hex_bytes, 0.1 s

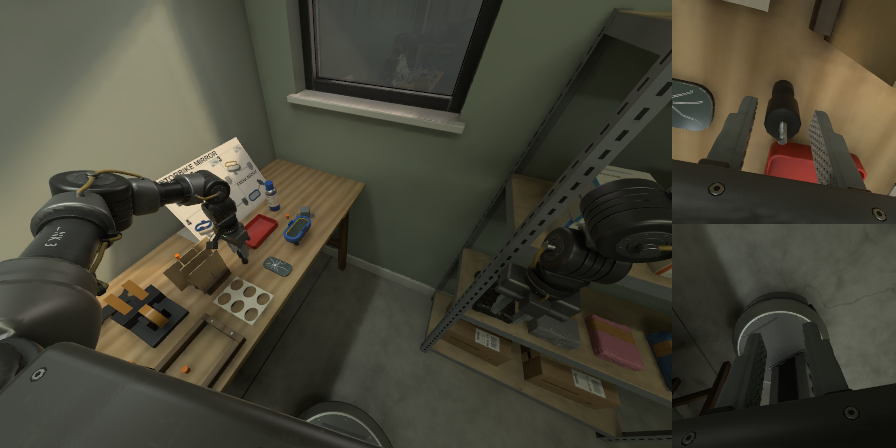R 371 485 206, 1 100 0, 83 0 -56, 31. L -349 660 506, 0 100 -1, -89 0 46, 43. Base. Camera 726, 0 71 70, 100 0 0

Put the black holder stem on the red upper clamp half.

800800800800800800B877FF80580C8008008009CA800800800
